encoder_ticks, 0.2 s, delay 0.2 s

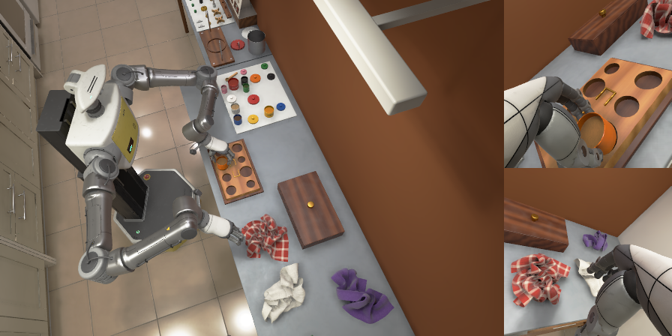R joints 46 93 -25 101 -102 78 -141, 577 -457 1116, 0 0 -100, 97 -26 0, 104, tips 9 -10 133, 25 112 135, 7 113 135, -11 113 131. L joints 66 30 -59 115 -141 96 -96, 523 -39 910, -1 -11 -99, -100 5 0, 48, tips 13 -18 134, 26 -83 135, 7 -82 135, -11 -47 60. Torso joints 692. Base. Camera 723 -833 2366, -3 46 -89, 100 1 -3
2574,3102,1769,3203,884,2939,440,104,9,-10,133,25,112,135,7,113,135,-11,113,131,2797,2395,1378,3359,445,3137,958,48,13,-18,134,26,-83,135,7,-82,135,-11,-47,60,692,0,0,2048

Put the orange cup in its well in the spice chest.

2575,3101,1769,3203,883,2941,440,104,9,-10,133,25,112,135,7,113,135,-11,113,131,2847,2360,1321,3322,449,3177,964,33,13,-34,131,25,-75,134,7,-75,134,-11,-46,60,692,0,0,2048
